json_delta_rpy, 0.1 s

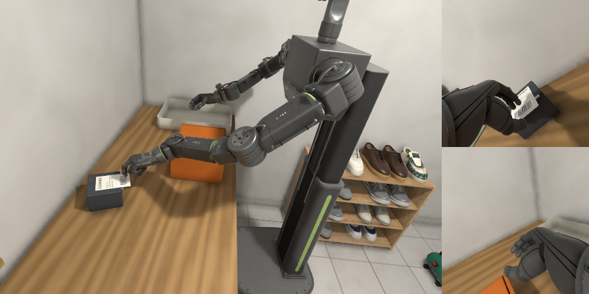R 480 -285 203, 66 48 -58, 58 -81 0, 25, tips 12 20 104, 17 58 105, 3 58 105, -10 58 102, -23 60 92. L 683 126 97, 44 13 -89, -85 -27 -46, 25, tips 12 -20 105, 20 -58 106, 5 -59 105, -8 -33 55, -18 -32 50. Base. Camera 461 880 704, -10 -85 -52, -99 5 11

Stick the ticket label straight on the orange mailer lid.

{"left": {"position": {"x": 5.1, "y": 1.7, "z": -2.5}}}
